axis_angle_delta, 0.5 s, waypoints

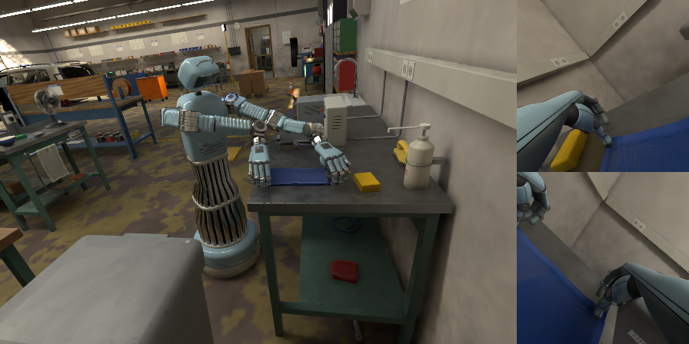R 662 -18 907, 5 -4 -100, 82 -57 6, 29, tips 17 67 126, 25 112 127, 6 112 127, -11 113 123, -27 115 106. L 849 166 912, 20 -8 -98, -92 34 -21, 28, tips 17 -68 126, 25 -112 127, 6 -112 127, -11 -113 122, -28 -116 106. Camera 1452 -526 1417, -77 46 -44, 56 82 -12

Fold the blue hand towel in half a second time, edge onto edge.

right position: 0.8 -1.1 3.4; rotation: -0.21 -0.27 0.94 5.5; gripper: 2.9; thumb: 0.0 -0.2 0.0; index: 0.0 0.0 0.0; middle: 0.0 0.0 0.0; ring: 0.0 0.0 0.0; little: 0.0 0.0 -0.1
left position: 0.1 -1.4 3.1; rotation: -0.20 -0.63 0.75 3.1; gripper: 2.8; thumb: 0.0 0.2 -0.1; index: 0.0 0.0 0.0; middle: 0.0 0.0 0.0; ring: 0.0 0.0 0.0; little: 0.0 0.0 0.0
